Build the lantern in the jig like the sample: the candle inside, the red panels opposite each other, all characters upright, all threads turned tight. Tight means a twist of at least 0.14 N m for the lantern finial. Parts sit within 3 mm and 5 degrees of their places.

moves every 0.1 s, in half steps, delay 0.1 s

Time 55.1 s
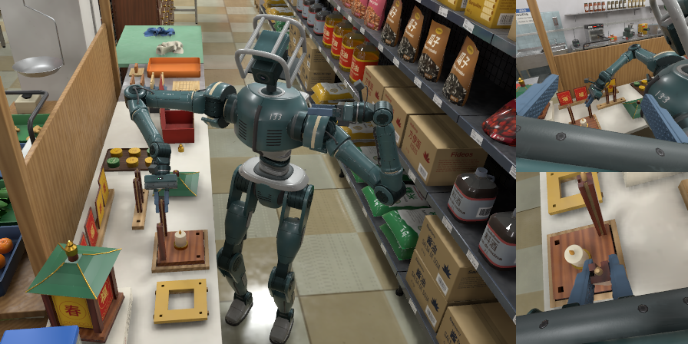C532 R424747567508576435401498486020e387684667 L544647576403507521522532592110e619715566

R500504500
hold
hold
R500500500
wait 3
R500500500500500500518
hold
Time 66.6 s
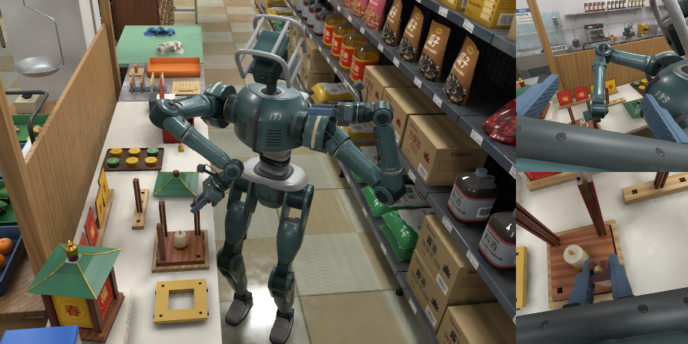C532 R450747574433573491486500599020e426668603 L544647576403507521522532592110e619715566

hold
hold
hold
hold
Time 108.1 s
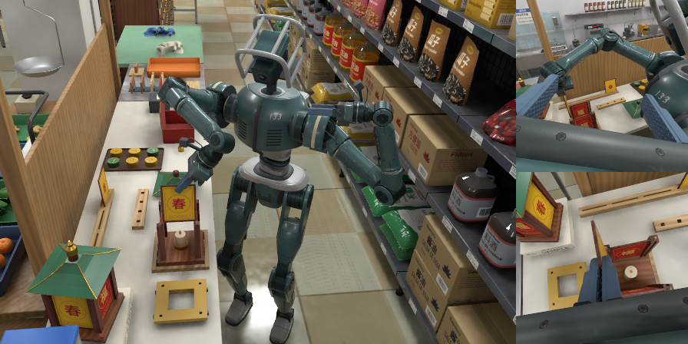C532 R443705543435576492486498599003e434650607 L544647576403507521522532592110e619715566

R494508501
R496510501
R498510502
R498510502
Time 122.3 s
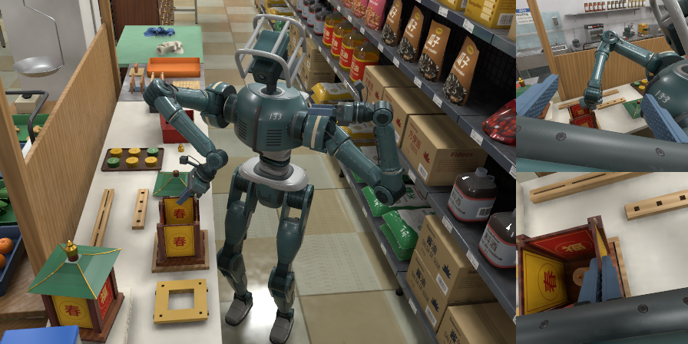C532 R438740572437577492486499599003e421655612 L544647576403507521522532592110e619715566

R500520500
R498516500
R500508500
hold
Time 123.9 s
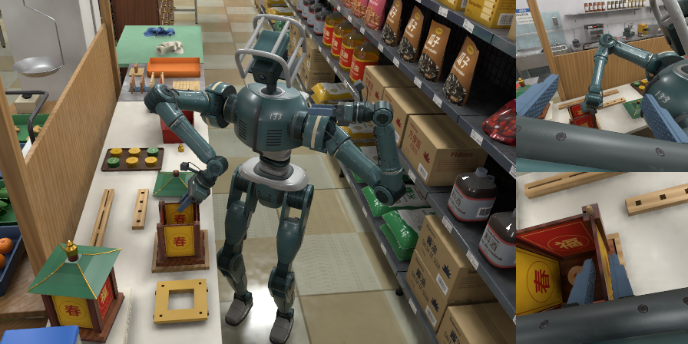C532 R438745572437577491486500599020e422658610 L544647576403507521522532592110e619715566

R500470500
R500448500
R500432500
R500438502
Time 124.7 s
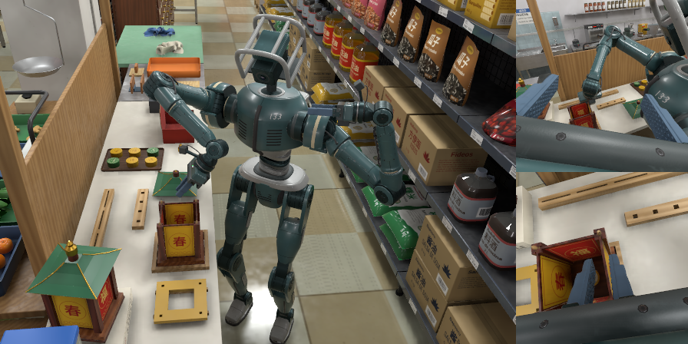C532 R438729572437577492486500599020e420649617 L544647576403507521522532592110e619715566

hold
B500501499
B500504494
B499509487
B499515480
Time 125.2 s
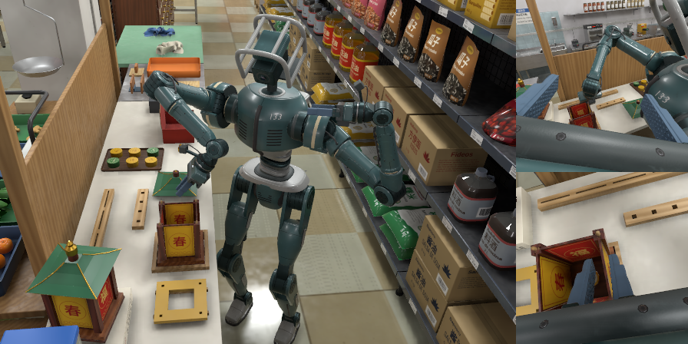C532 R438728573437577492487500599020e420649617 L544647575403507522524532592110e619715565

B499521473
B499526466
B499529461
B499532457
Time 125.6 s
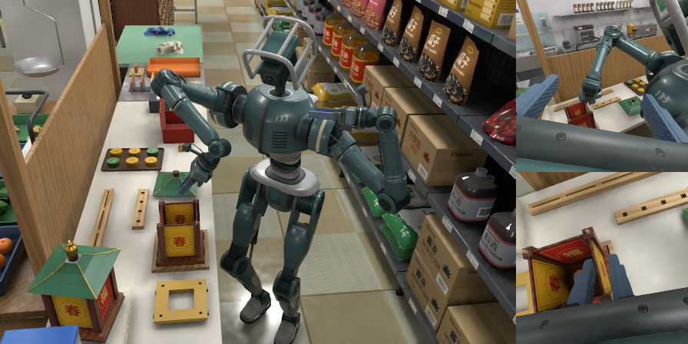C532 R440728576436577498496500600020e426649622 L546647569405507531532532589110e619715554

B499534455
B499535452
B499536452
B499535452
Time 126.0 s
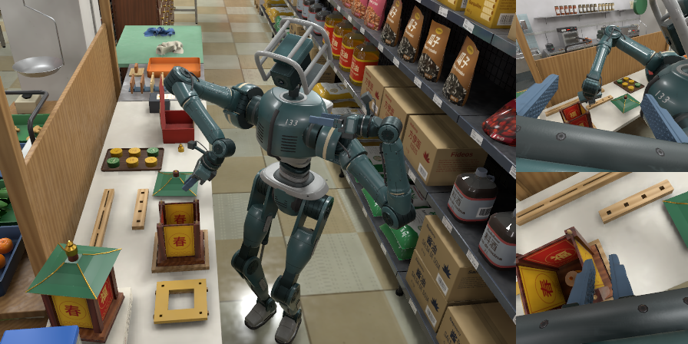C532 R444728582437577507510500599020e435649629 L547647560411507544544532584110e618715535

B499534455
B498531458
B498528463
B499523468
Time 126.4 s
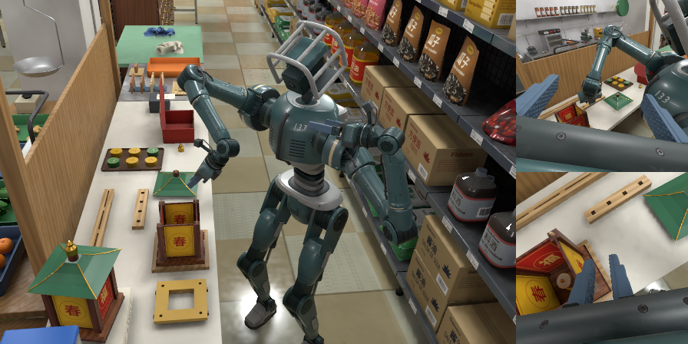C532 R448728587438577515524499597020e446649634 L548647551417507556555531577110e614715517

B500519474
B500514481
B499509488
hold
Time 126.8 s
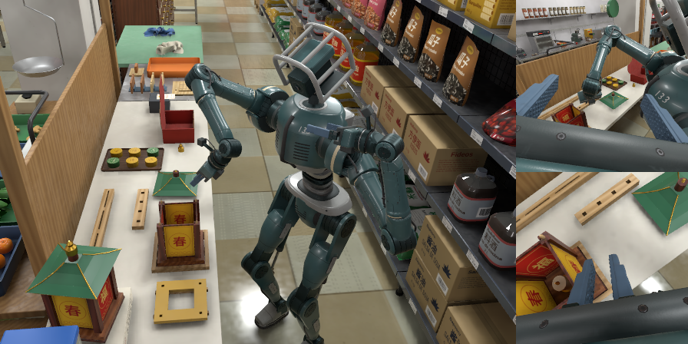C532 R450728589440577520531499595020e453649637 L547647546422507562560531573110e610715506

hold
hold
hold
hold
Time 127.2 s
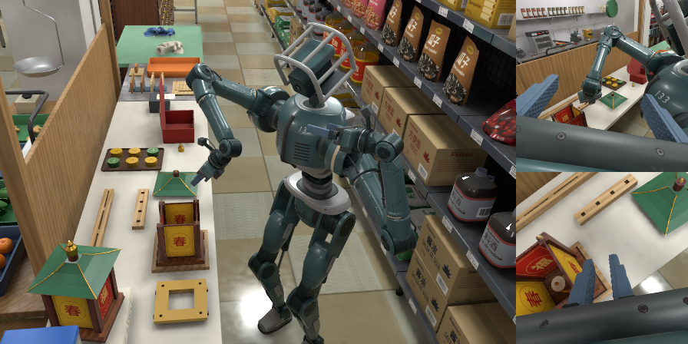C532 R450728589440577520531499595020e454649637 L547647546422507562561532573110e610715505

hold
hold
R488502510500494500532 L489514496500498498460
R473504523500488500500 L475534491498496498460
R454508540500480500500 L458554488499494496460
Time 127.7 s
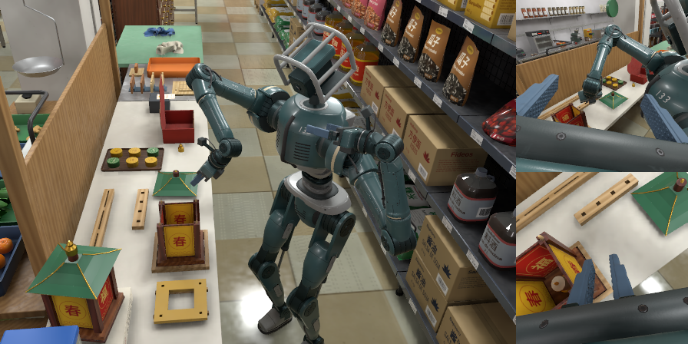C532 R449729590439577519529499596025e453649639 L546648545421507561560531574109e610716505

R439510551500472500500 L442570485499492494463
R431510560500466502500e464532621 L434582481500490492500
R429512562500466502500e461564641 L435586479498490491500
R431514564500466500500e472584654 L433586479498490491500
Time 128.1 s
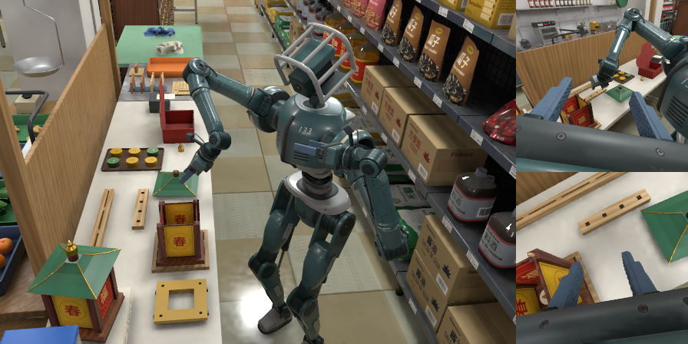C532 R437730600436577507510499600052e447652659 L535663542418511557557529577073e607726510

R435514565500464502500e496590658 L433586479498490491500
R444516569500464502500e521588657 L435586477498490491500
R455518573500464502500e544582651 L433588477498488489500
R467520577500466502500e564580641 L433586477500486490500
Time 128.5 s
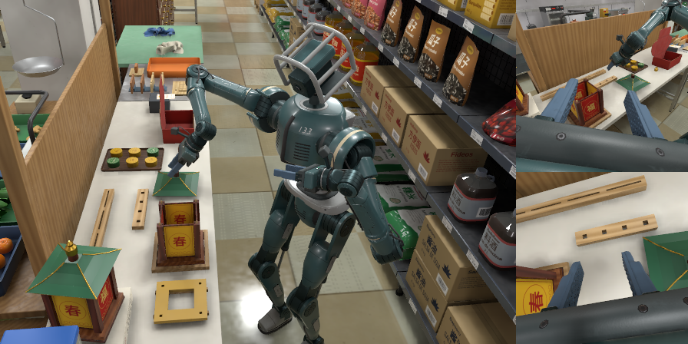C532 R423734615437577489483500599052e445671692 L520682537416517551554527580063e607735516

R479524577500466502500 L435586477500486490500
R493526580500466502500 L436586475500484488500
R504530582500464502500 L434588475501482484500e486516510
R514532586500464502500 L434588475501478482500e478514506
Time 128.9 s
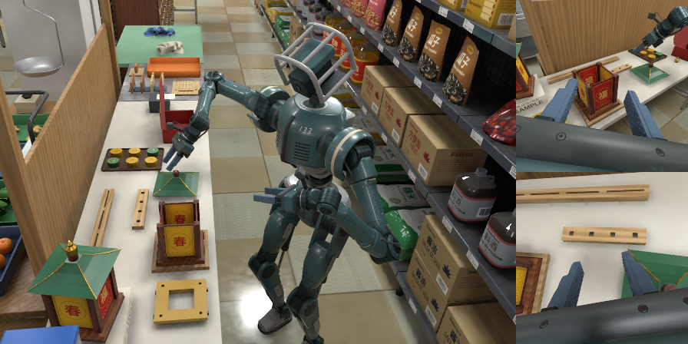C532 R418739632441576473458499591052e463687721 L505701533413524542547523585063e607739520

R522534588500466502500 L434588473504476480500e475512503
R526536588500466502500 L434588473504474478500e469514504
R524536588500464502500 L434588473505470476500e458516506
R519536583499466504500 L436588473507470477500e451520509
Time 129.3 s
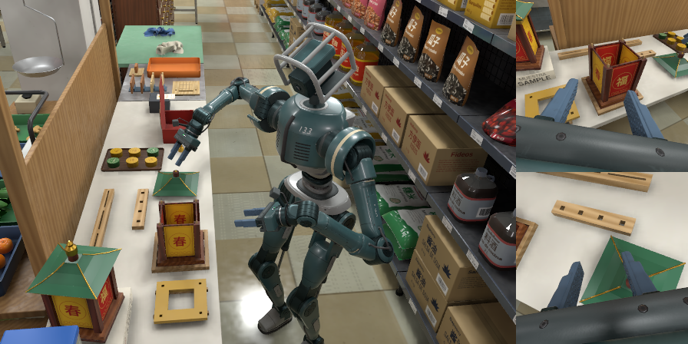C532 R422746651450576458435499576052e491699737 L491721527411536528535515592063e601743521

R515534570501472504500 L438586472507470477500e444522514
R503532537502482502500 L438586472505470474500
R493528505 L436588473505470474500
R493518495 L436588473507470477500
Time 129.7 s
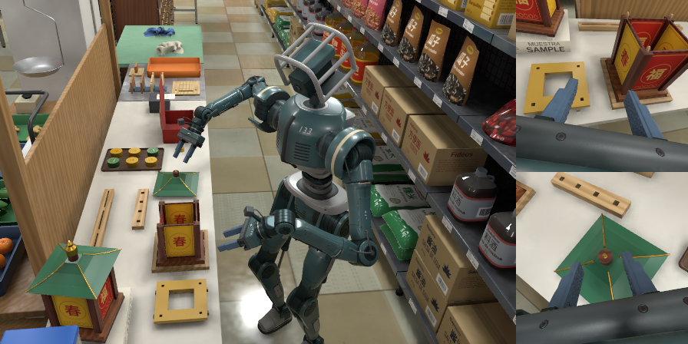C532 R425754666458575449421498562052e506698740 L477741522415552511516506598063e589747524

L438586474507470477500
R500500500500498500500 L441580476506472479500
L447574480504476480500
L458556486502484488500
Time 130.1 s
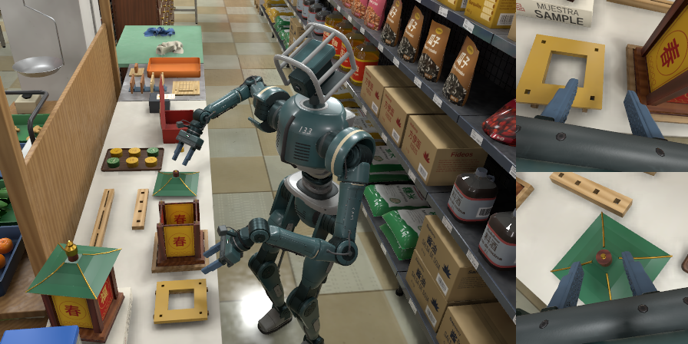C532 R424756665459575448420498561052e504698740 L464760517424565496496501600063e574750529

L469534492501492496500
L485514495
hold
L500500500
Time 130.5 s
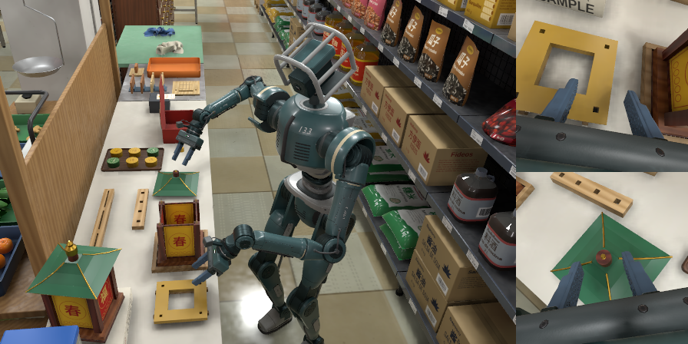C532 R424756665459575448420498560052e504698740 L457768515429569491489501599063e567750532

hold
L498502500
L488510498
L478522498
L470532496502500498500
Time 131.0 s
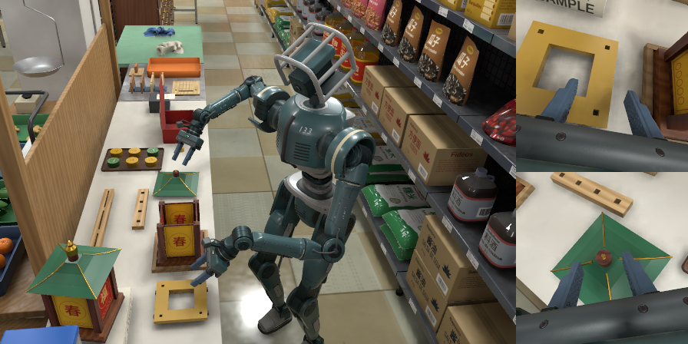C532 R424756665459575448420498560052e504698740 L455770515428569492489500599063e566750532

L466534496
L466532497
L470530498
L476524497
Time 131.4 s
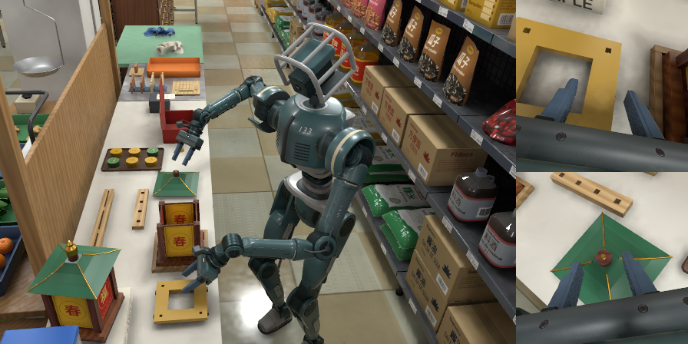C532 R424756665459575448420498560052e504698740 L448777514429570492489499599063e560749534

L480520498
L488510498
hold
L500500500
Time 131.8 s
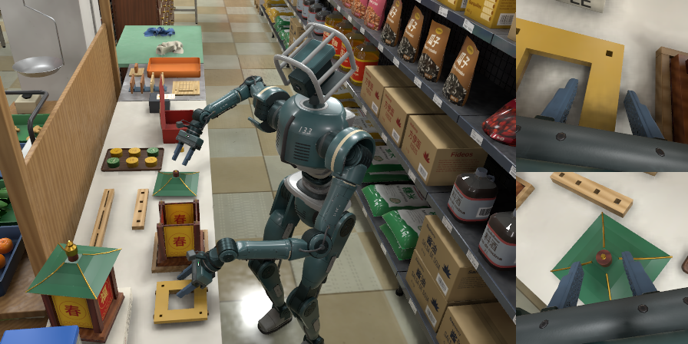C532 R424756665459575448420498560052e504698740 L444781514429570492489500599063e556748535

L500500500500500500466
hold
hold
hold
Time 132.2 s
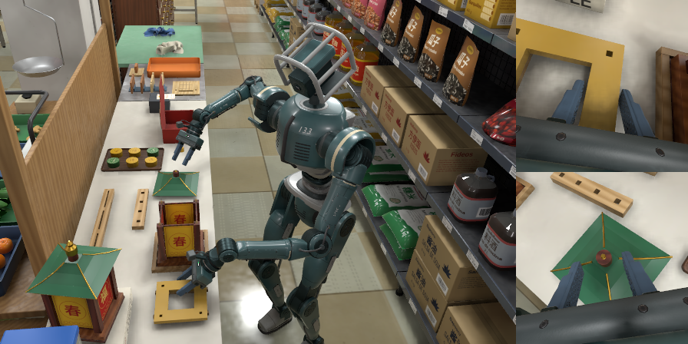C532 R424756665459575448420498560052e504698740 L444781514429570492489500599043e556748535

hold
hold
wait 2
L500482500
L502462500e498498500
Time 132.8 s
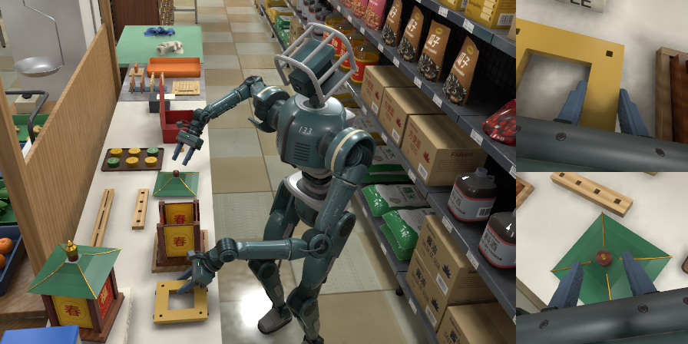C532 R424756665459575448420498560052e504698740 L444781514429570492489499599040e556748535

L500434500
L500412502
L500398500
L500394502
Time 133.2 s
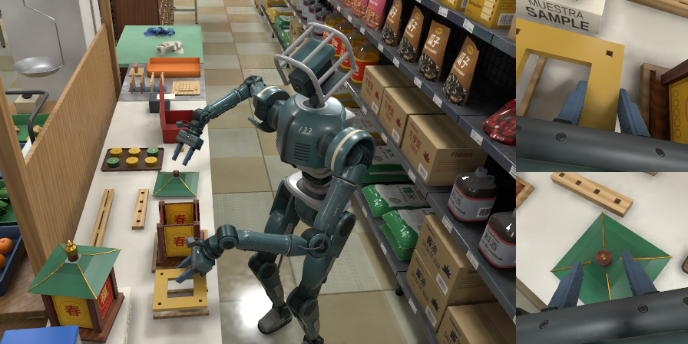C532 R424756665459575448420498560052e504698740 L444765514429570492489499599040e555746533

L498390510
L498396522e469472490
L495408548e464478505
L490426571e467476502
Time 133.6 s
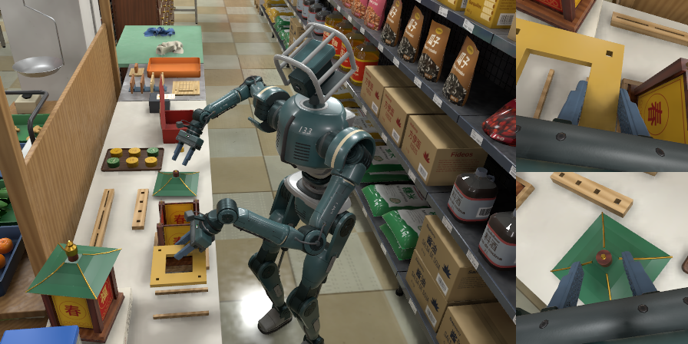C532 R424756665459575448420498560052e504698740 L444742517429570492488499599040e549740529

L486450591e472476499
L485472601e474478499
L486486605e473478503
L485492607e471472501
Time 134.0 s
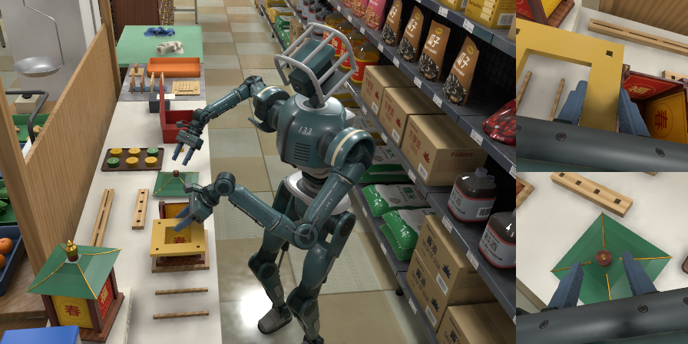C532 R424756665459575448420498560052e504698740 L441733538429570492488500599040e543735529

L485494607e466462497
L485494607e460460507
L487494601e457458512
L488498591498500500500e459456512
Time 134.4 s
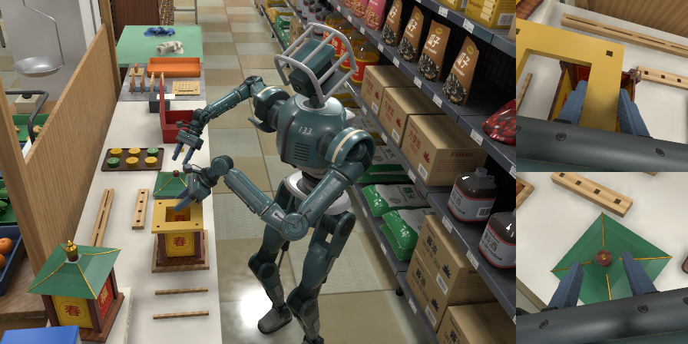C532 R424756665459575448420498560052e504698740 L438731561429570492488499599040e535728530

L492510562e473472511
L496518532
L498514512
hold
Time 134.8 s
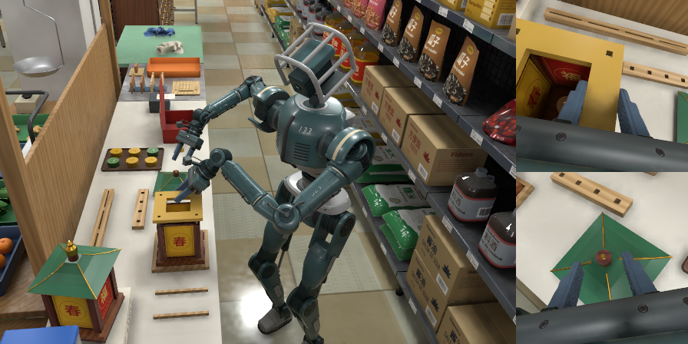C532 R424756665459575448420498560052e504698740 L436734573429570492488500599040e529722533

hold
hold
L502502498
L500506498
L500510498
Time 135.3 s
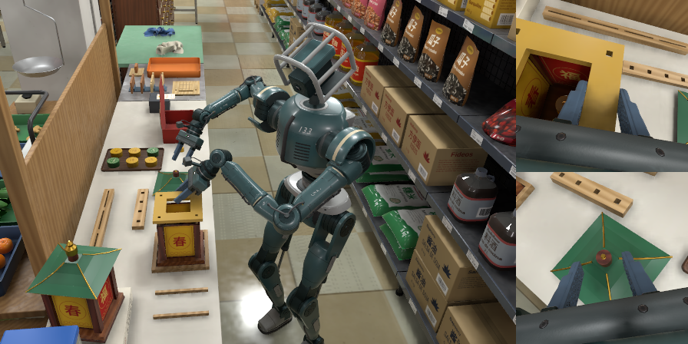C532 R424756665459575448420498560052e504698740 L436734573429570492489500599040e529722533

L500512498
L500510500
L500510500
L500510500
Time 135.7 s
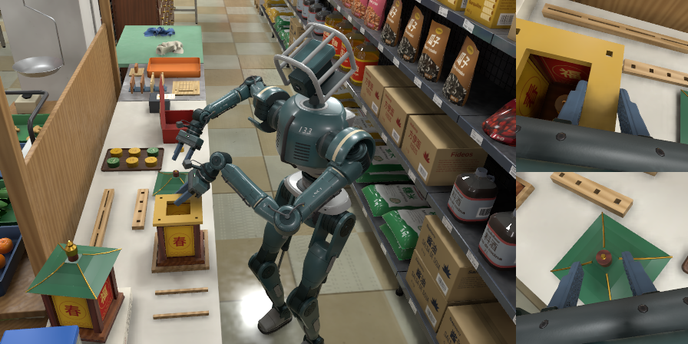C532 R424756665459575448420498560052e504698740 L436737573429570492489500599040e530724533

L500510500
L500510500e503498494
L500508500e502494492
Le501496494
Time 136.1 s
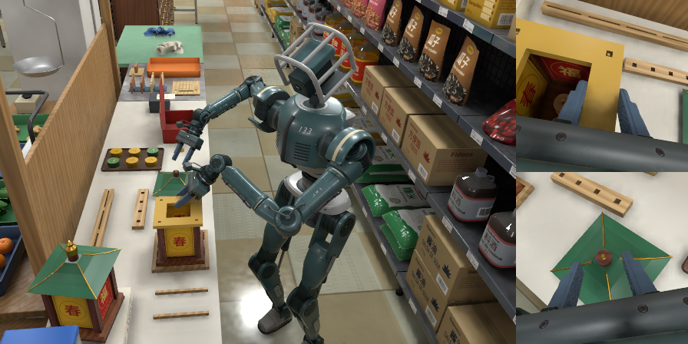C532 R424756665459575448420498560052e504698740 L436739573429570492489500599040e531724533

hold
hold
L500504500500500500518
hold
hold
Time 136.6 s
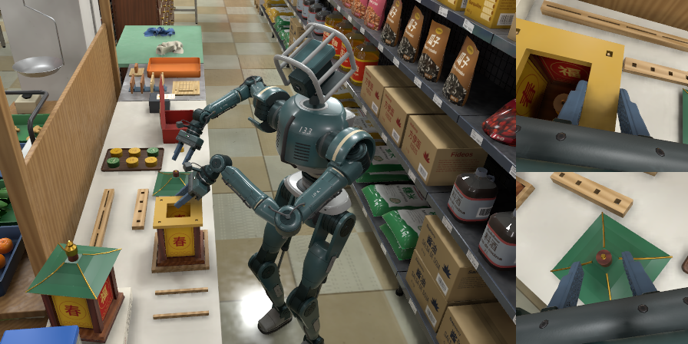C532 R424756665459575448420498560052e504698740 L436739573429570492489500599040e531724532

hold
L500498500
hold
L506492499
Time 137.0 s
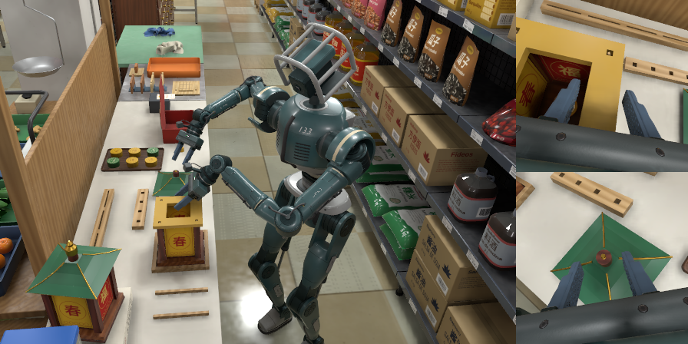C532 R424756665459575448420498560052e504698740 L436739573429570492489500599058e531724532

L516478501
R499508496 L531464496
R492524490 L547456487500504500500
R487534485 L559464467500508500500
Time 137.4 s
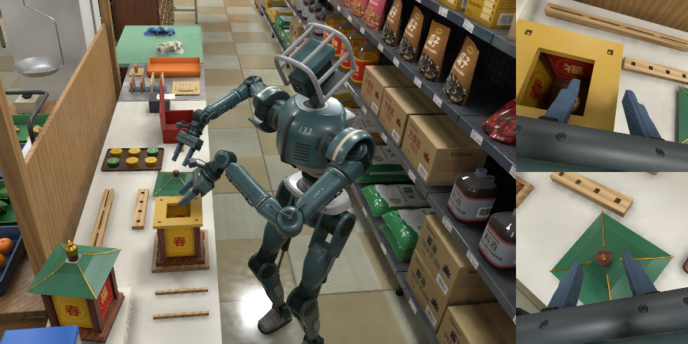C532 R424758664459575448420499560052e503698740 L441734572429570492489500599058e532723530

R487540481502502500500e463504491 L567482440500514498500
R487536483e463500491 L567496425500516498500
R489532486e461484492 L568500421500516500500
R494524491500500498463e469482494 L570500420500518500500
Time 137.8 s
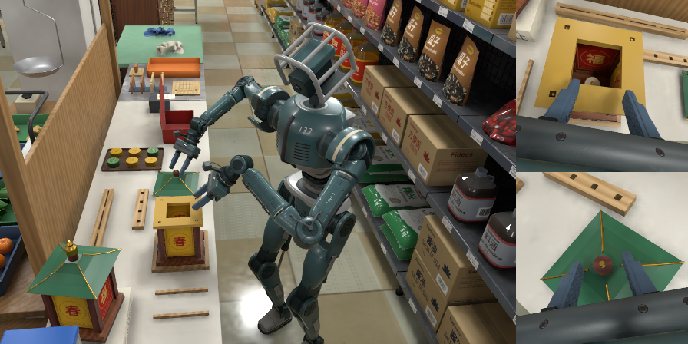C532 R421766661459575449421498561052e495698738 L456730559428570499499500600058e545722517

L570498420500518498500
R500502500 L568498421498516498500
L568498423498516498500
L568498421500516500500
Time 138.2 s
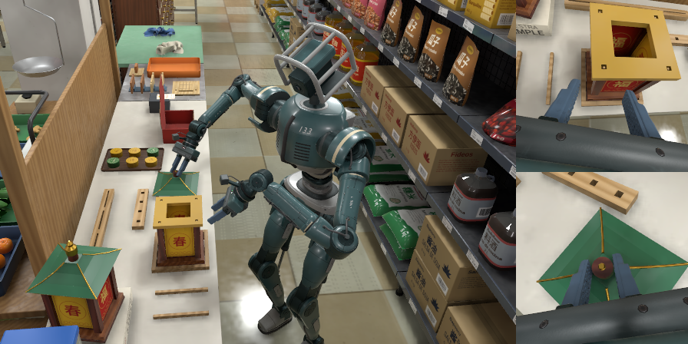C532 R420768660459576449421498561026e491696737 L471729542430570508512500599058e568721506

L568500421500518500500
L568500423500518498500
L563498429500516498500
L550498442500512500500
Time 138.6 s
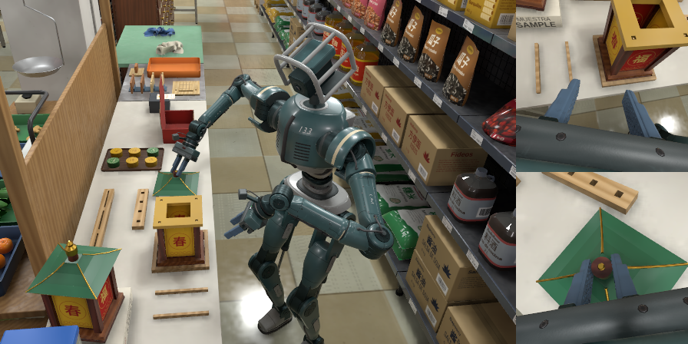C532 R420768660459576449421498561025e491696737 L486729525432571518525500597058e591715501

L537498458500508500500
L521500476500506500500
hold
hold
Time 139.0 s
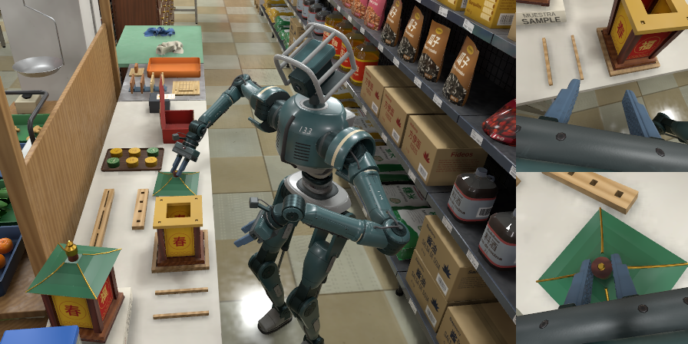C532 R420768660459576449421498561025e491696737 L493729517433571522531500595058e602710501

L500500500
hold
R500490498
R501474496
R502454478
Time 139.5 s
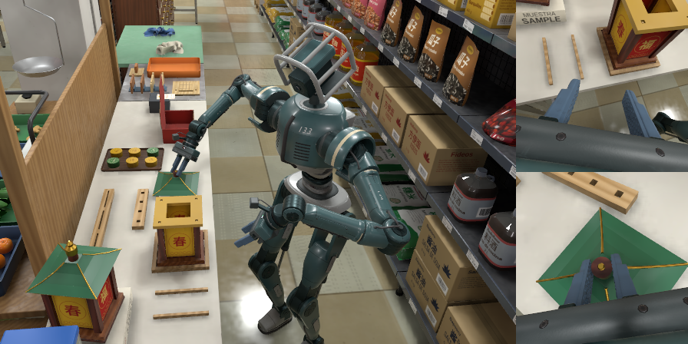C532 R420767660459576449421498561025e491696737 L493729517433571522531500595058e603710501

R509438453498498502500
R513430431
R515426423500498500500e464504487
R514422419500498500500e449498480
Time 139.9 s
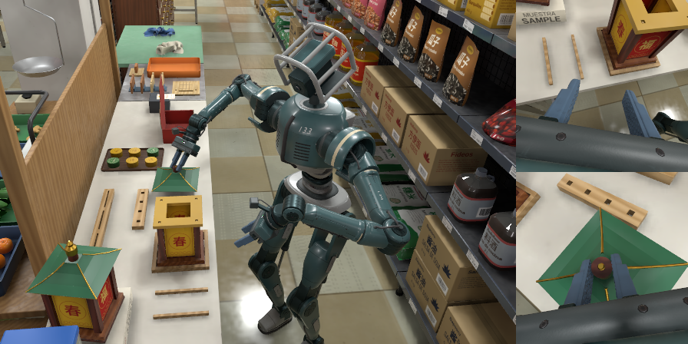C532 R422755651459575448420498561025e490696737 L493729517433571522531500595058e602710501

R514422419500496500500e440492474
R515422421
R515422421
R516426419498498500500
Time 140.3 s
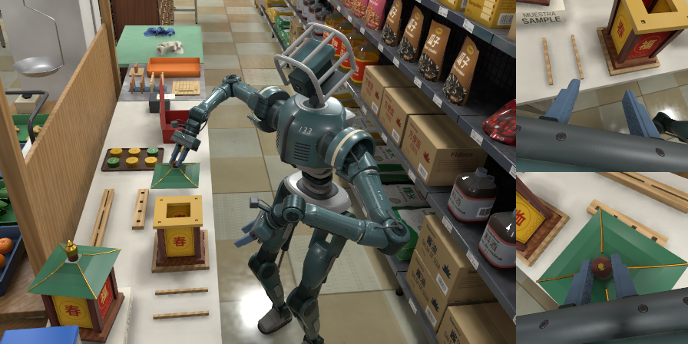C532 R425738633460576448419498559025e477694731 L493729517433571522531500595058e602710501

R516428418
R517434414500496500500
R516440407
R517452403
